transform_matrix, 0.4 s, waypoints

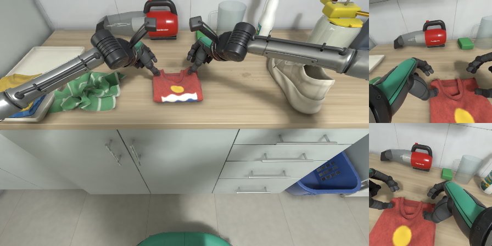R 645 -21 941, 15 49 -86, 99 -8 13, 45, tips 14 17 125, 24 76 126, 6 77 126, -10 40 66, -22 39 60. L 641 101 935, 27 -44 -86, -93 -37 -10, 44, tips 15 -18 124, 24 -76 125, 7 -77 125, -10 -40 66, -21 -39 60. Base. Head 0 46. Camera 131 0 1293, 60 0 -80, 0 -100 0
right matrix: 0.007 0.989 0.151 0.645 0.866 -0.081 0.493 -0.021 0.499 0.127 -0.857 0.941; gripper: 0.045; thumb: 0.014 0.017 0.125; index: 0.024 0.076 0.126; middle: 0.006 0.077 0.126; ring: -0.010 0.040 0.066; little: -0.022 0.039 0.060
left matrix: 0.269 -0.925 0.269 0.641 -0.818 -0.366 -0.444 0.101 0.509 -0.100 -0.855 0.935; gripper: 0.044; thumb: 0.015 -0.018 0.124; index: 0.024 -0.076 0.125; middle: 0.007 -0.077 0.125; ring: -0.010 -0.040 0.066; little: -0.021 -0.039 0.060
base: 0.000 0.000 0.000
head: 0.001 0.801

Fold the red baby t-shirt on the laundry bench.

right matrix: 0.001 0.973 0.230 0.646 0.882 -0.109 0.459 -0.019 0.471 0.203 -0.858 0.918; gripper: 0.044; thumb: 0.015 0.017 0.125; middle: 0.006 0.077 0.125
left matrix: 0.280 -0.924 0.260 0.639 -0.839 -0.367 -0.401 0.102 0.466 -0.106 -0.878 0.916; middle: 0.007 -0.076 0.125
